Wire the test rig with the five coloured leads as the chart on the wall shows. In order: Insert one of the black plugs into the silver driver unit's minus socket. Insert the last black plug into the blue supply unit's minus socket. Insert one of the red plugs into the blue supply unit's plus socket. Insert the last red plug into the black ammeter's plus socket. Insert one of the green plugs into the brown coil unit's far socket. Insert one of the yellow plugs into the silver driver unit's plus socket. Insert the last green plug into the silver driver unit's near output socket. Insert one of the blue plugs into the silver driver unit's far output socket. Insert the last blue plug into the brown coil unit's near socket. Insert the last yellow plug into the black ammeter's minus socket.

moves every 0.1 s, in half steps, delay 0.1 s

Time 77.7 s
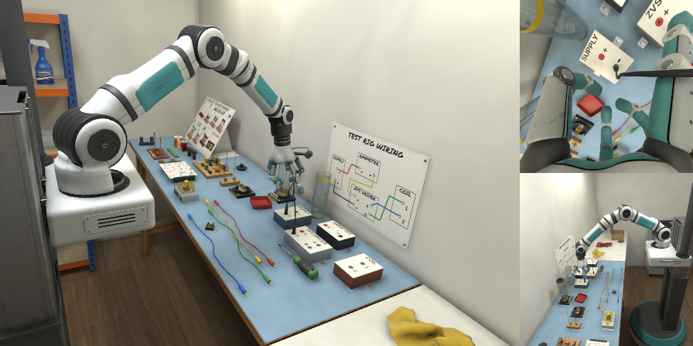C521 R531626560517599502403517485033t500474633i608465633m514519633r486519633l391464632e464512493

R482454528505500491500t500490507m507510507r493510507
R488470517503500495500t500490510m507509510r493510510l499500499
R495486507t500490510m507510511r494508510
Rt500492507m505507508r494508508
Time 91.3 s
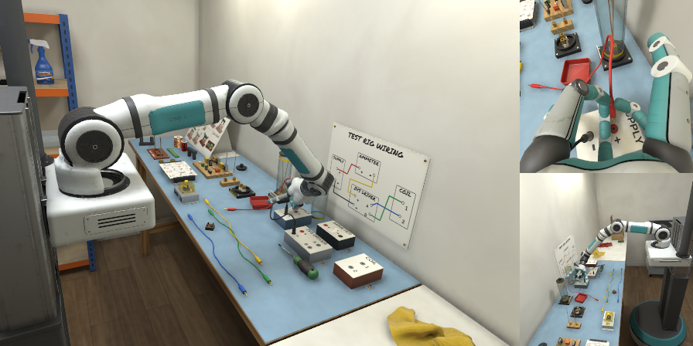C521 R540645569475557578559573466004t500497631i589471645m512515631r493505631l411471645e489542481

R505512475
R503514482
R499512493
R497510497
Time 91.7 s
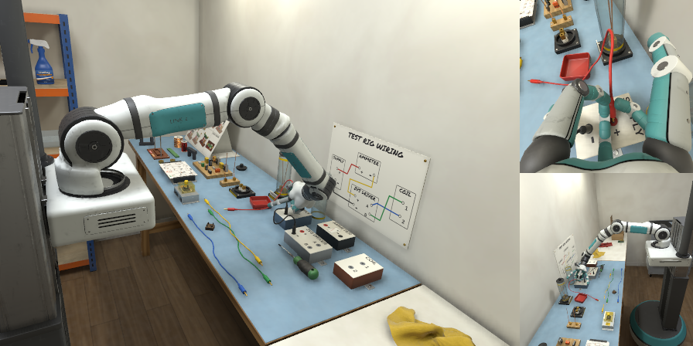C521 R541648566474557578558573466004t500497631i589471645m512515631r493505631l411471645e491544479

R497506497
R501500494493500498500
R502498490488498495500
R503496487484498493500
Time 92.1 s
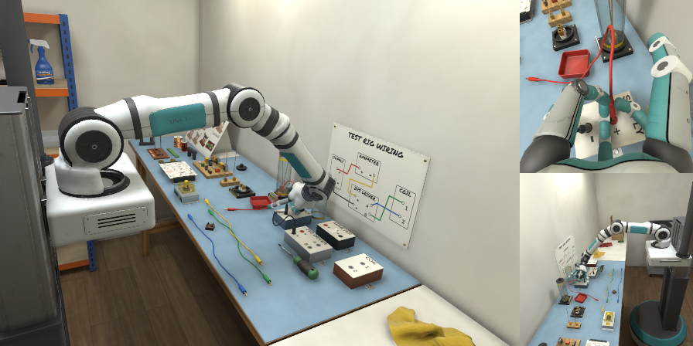C521 R541649565475560576560571463004t500497631i589471645m513515631r493504631l411471645e490544480

R501496486481500493500
R501496486480498491500
R500498487478498490500
R499500490477498491500
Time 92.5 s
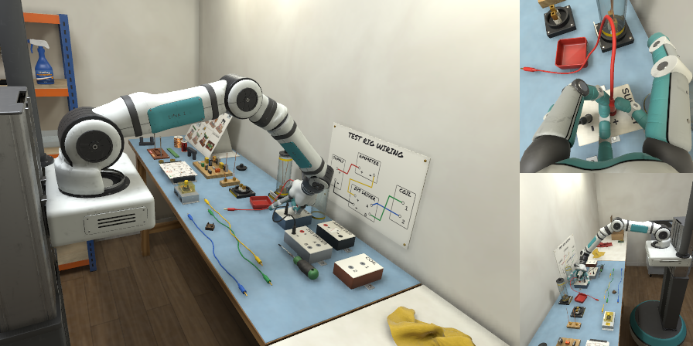C521 R542649563478572566564561454004t500497631i589471645m513514631r493505631l411471645e489539481

R499500490475500492500m491493493
R501500492485500494500
Rr510491491
hold
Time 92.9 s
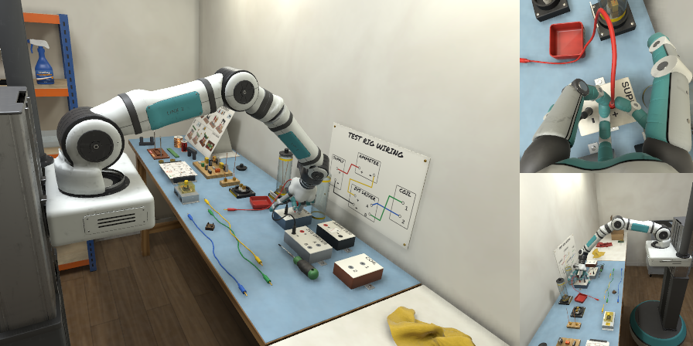C521 R542649561482581556568551447004t500497631i589471645m514513631r493505631l411471645e486535483

hold
R499500498
hold
hold
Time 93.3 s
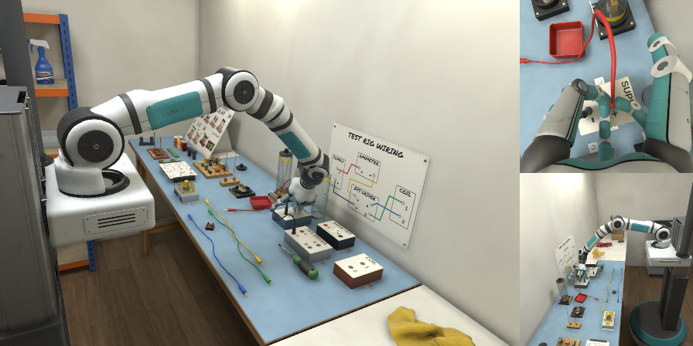C521 R542649561482581555568551447004t500497631i589471645m514513631r493505631l411471645e486535483

hold
R499500496497500500500t500514486m489491491r512489488l499500500
R499502493495500497500t500520478m486486485r515485481
R501502494495500497500t500520477r515484480
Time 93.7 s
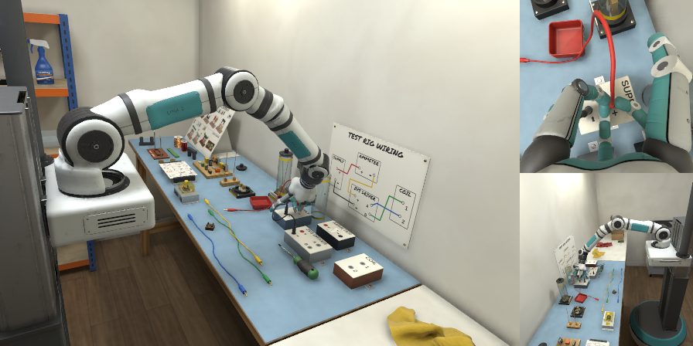C521 R542650561482582554568550446004t500497631i589471645m514513630r493505631l411471645e486535483

R501502494496500498500t500520477m485486485
hold
R499502498
R499504498l501500500
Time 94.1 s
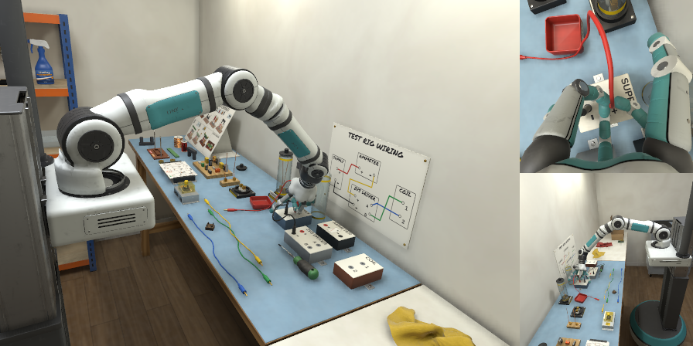C521 R543650560484584552568548445003t500498631i589471645m514512630r493505631l410471645e486534483

R499506498
R499506496
R499508496
hold
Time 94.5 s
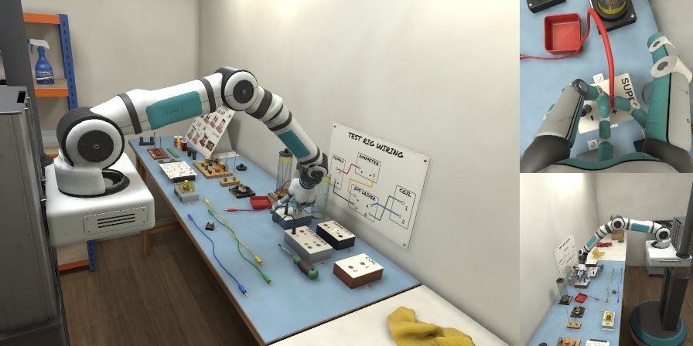C521 R543651560484584552569548445003t500498631i589471645m514511630r493505631l411471645e486535483

R499504498t500520478
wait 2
R499502498
R499500498
R498500501
hold
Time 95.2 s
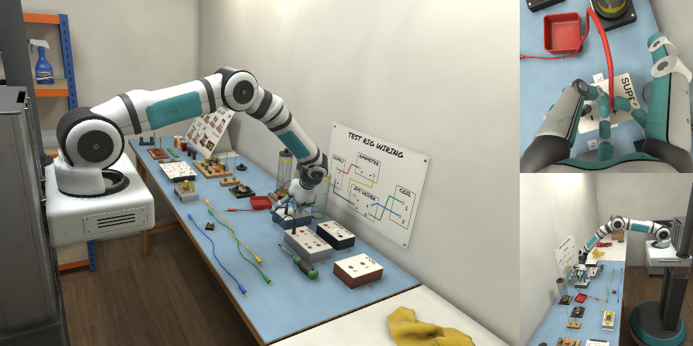C521 R543651560484584552568547445003t500498631i589471645m514511630r493505631l411471645e486535483

R498502501
R498506501
R498508501
R498510501
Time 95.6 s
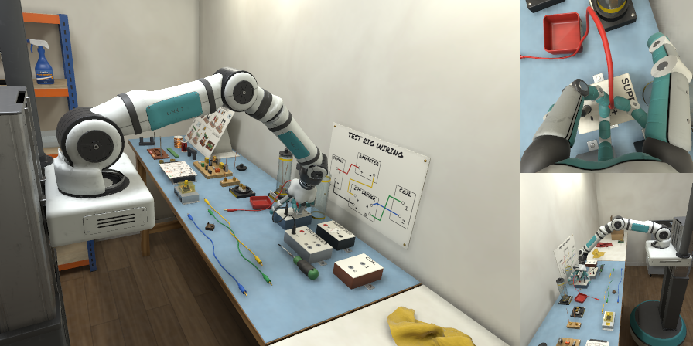C521 R543651560484584552568547445003t500498631i589471645m514511630r493505630l411471645e486536484

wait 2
Rm486488487r516484481
hold
R497506500497498500500t500519479m487489488r515485482
R497502500487498497500t500517482i499500501m488491490r514487485
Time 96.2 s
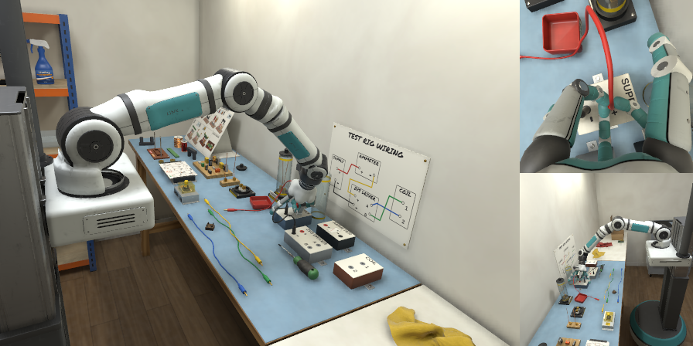C521 R543652560484584552569547445002t500498631i589471645m513511629r493504630l411471645e486536484

R499500498476500494500t500516484m489492492r513488487
R499500498471500490500t500515486m489493493r512489488
R497500500471500490500t500514487m490494494r512490489
R497502500471500490500
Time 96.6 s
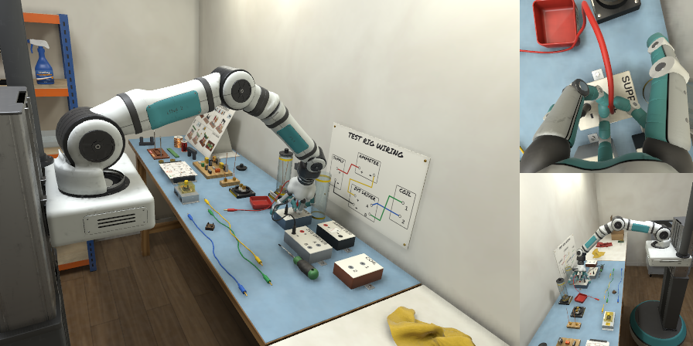C521 R543652560488592538571535439002t500498631i589471645m514511629r493504631l411471645e483535487

R500502500468498490500t500513488m490495494r511490490
R500502500468498490500
R499502498471500490500
R499502498482500494500
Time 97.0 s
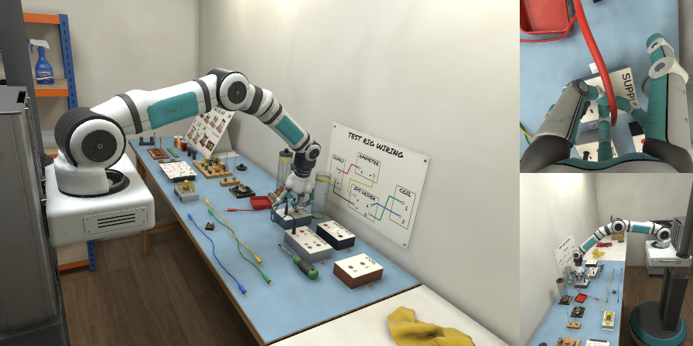C521 R543652560495598516573515434002t500498631i589471646m514510629r492504631l411471645e480538493

Rt500512488
Rm491496495r512491490
hold
Rt500509491m494496496r509493493
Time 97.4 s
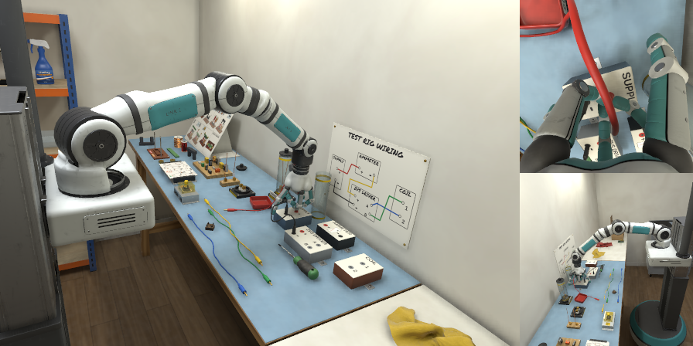C521 R543653559497600509573508433002t500498631i589471646m513510629r492504631l411471645e479540495

Rt500503497m498499499r503497498
Rt500499500m500501500r500499500
Rm500501500r500501500
Rt500500499m500501500
Rt500500499m501501500r501501499
Rt500497499i502499499m502503500r500503499l498500499
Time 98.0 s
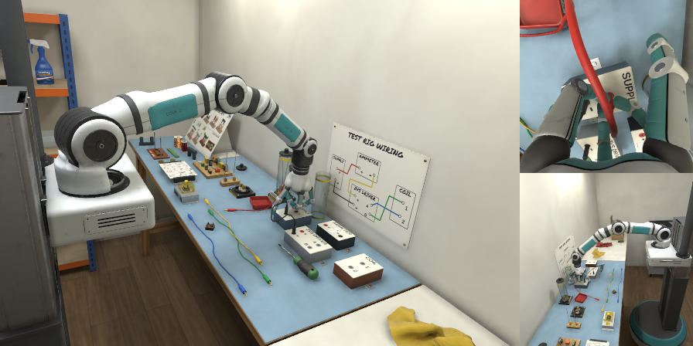C521 R543653559497600508573508433006t500496632i589471646m514511629r490505632l411471645e479540495

Rt500491500i509497495m503509501r498508500l491497495
Rt500488501i513496492m503511503r497510501l487496493
Rt500490501i516495489m501508503r498511502l483495490
Ri513496491m500504502r499509501l488496492
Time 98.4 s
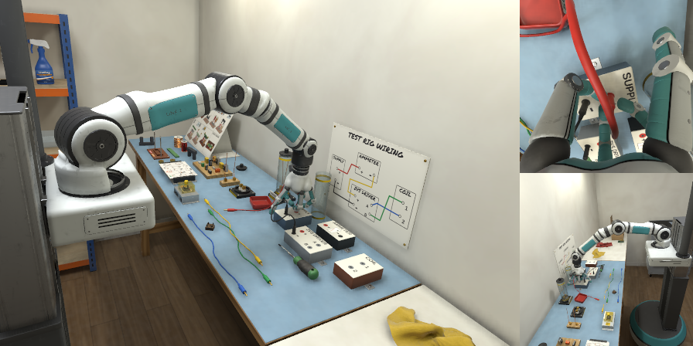C521 R543653559497600508573508433021t500486632i597468641m517519631r488512631l402468640e479540495

Ri510497493m498500501r501503501l490497492
Rt500499500i506498495r501499500l493498494
Ri505498496m498498500
Ri504499497m498498500r501498500l497499497
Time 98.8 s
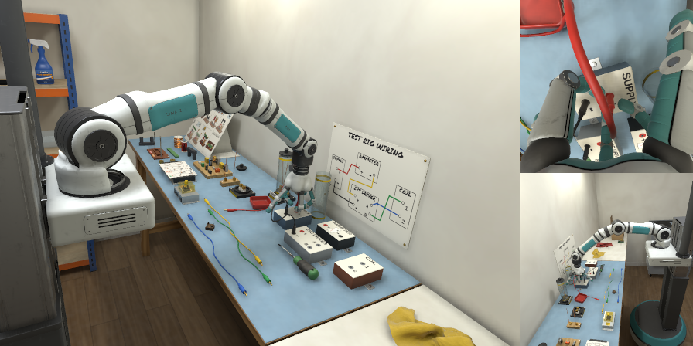C521 R543653559497600509573508433026t500483632i609464632m516521632r488516633l390464631e479540495

Rm498498500
Rm498498500
Rm498497500
R500494497m498497500
R505482491m498497500
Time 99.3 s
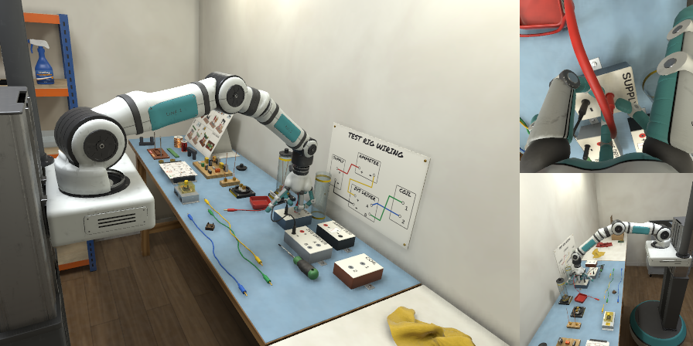C521 R543653559497600509573508433023t500482632i612464630m513518632r489515633l388464629e479540495

R511470485l499500500
R510476487m499498500
Rm499499500
hold
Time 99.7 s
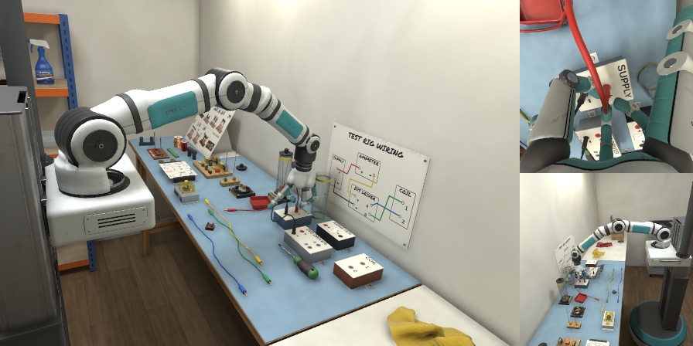C521 R545649558497600509573508433021t500482633i612464630m511515632r489515633l386463628e479537493

R499498498t500502500m499499500r501499500
Rt500505500m497496500r503496500
hold
Rt500505500m497496500r503496500
Rt500505500m497496500r503496500
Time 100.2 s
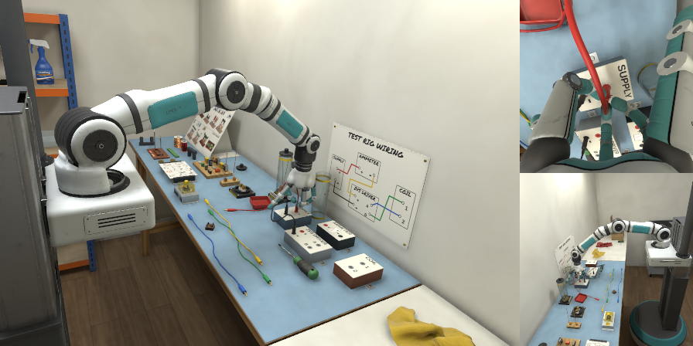C521 R545649558497600509573508433012t500487633i612464630m509512633r491512633l387464629e479537493

Rt500505500m497496500r503496500
Rt500505500m497496500r503496500
Rt500499500m497496500r504495500
Rm499500499r504495500
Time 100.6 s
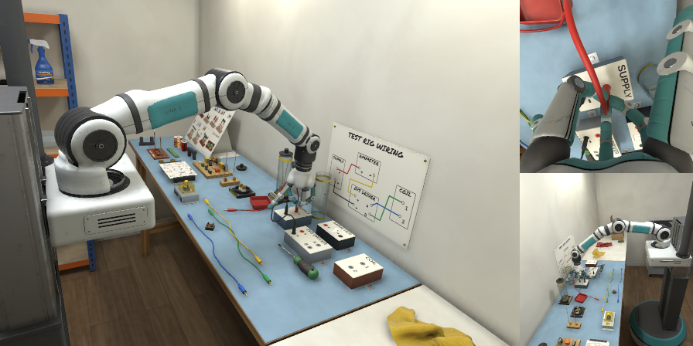C521 R545649558497600509573508433004t500491633i612464630m507508634r493508634l387464629e479537493

Rr505494500
Rt500505497m497497497r503497496l501500500
Rt500510494i498500502m494493494r505495493l503501503
Rt500515489i495501504m491489490r507491488l505501505
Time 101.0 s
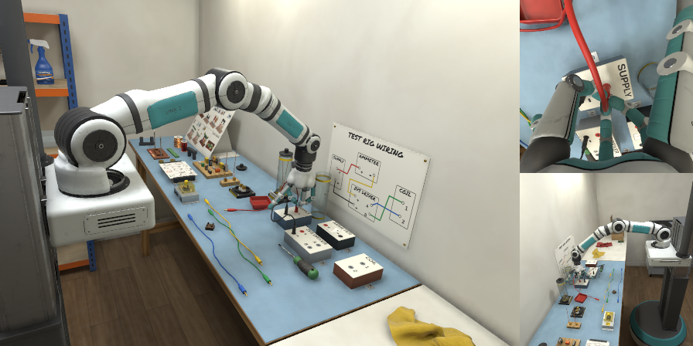C521 R545649557497600508573508433002t500490633i612464630m507508633r495505634l388464630e479537493

Rt500512491i492502507m492491491r507492490l506502505
Rt500511491r506492491l506502505
Ri494502505l506502505
R499500498i495502504l506502505
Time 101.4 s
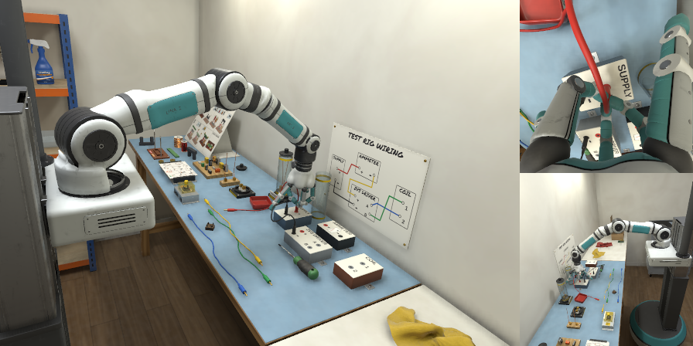C521 R545649558497600508574508433001t500491633i605465636m506508633r495506634l394466635e479537493

R499502498i496502503r507491491l506502504
R499504498t500512490i497501502m492490490r507491490l505502504
R497512497t500513489m492489489r508490489l503501502
R499520496t500514488i498501501m491487488r509489488l504501502
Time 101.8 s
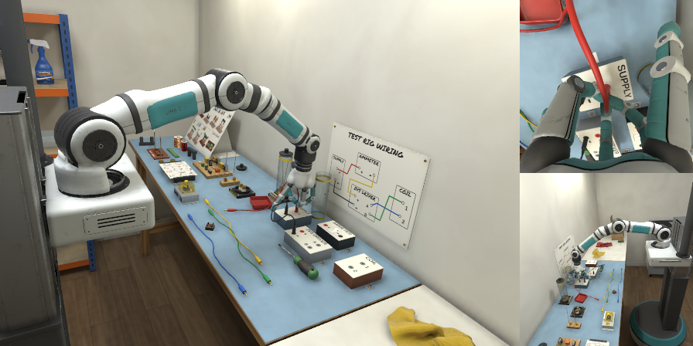C521 R545649558497600509574508433001t500491633i600467640m506508633r495506633l400468640e479538493

R499528496i497501502l501500500
R501530494i497501502
R500530497t500515487i496501502m491488489
R500532500
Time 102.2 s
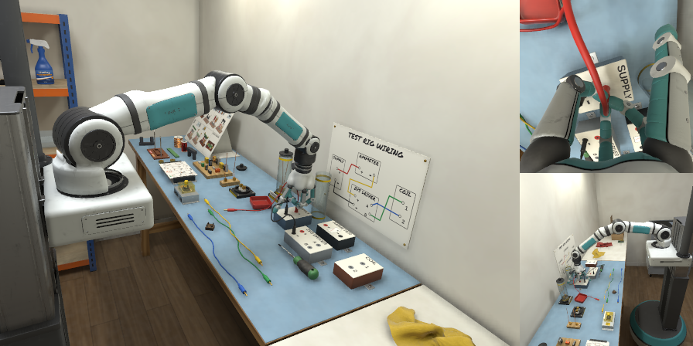C521 R545650558498600509574508433002t500490632i597468642m506507632r494506632l406469644e479539493

R497534500
R493536498t500515488i497501501
R495536497
R497538497i496501502
